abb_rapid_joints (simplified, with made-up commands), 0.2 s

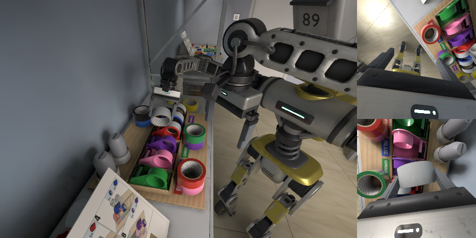R joints 107 79 -93 113 94 -79 -36, 441 -337 205, 36 16 -92, 89 -36 29, 85. L joints 130 6 -99 74 129 -97 68, 402 -22 343, 0 0 -100, 0 -100 0, 110. Torso joints 449. Base. Camera 662 192 605, -41 -70 -59, -87 50 1
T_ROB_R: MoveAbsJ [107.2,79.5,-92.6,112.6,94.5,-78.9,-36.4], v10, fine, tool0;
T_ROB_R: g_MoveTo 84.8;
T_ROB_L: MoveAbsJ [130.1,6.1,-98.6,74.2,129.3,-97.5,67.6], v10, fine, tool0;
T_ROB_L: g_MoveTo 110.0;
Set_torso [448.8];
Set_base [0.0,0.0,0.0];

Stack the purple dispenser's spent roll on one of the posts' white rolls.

T_ROB_R: MoveAbsJ [108.0,72.7,-91.9,107.9,91.1,-83.4,-41.1], v150, fine, tool0;
T_ROB_R: g_MoveTo 70.2;
